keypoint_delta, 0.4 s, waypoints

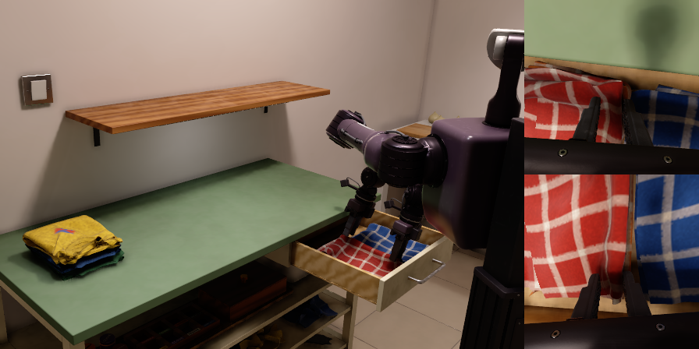R 457 783 1501, -24 97 -8, 65 22 72, 26. L 329 766 1636, -30 95 -2, 65 22 73, 26. Base. Camera 1492, 1 33 94, 100 -4 0

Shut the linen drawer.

R506479506 L506479505500500500500500500 B500500500
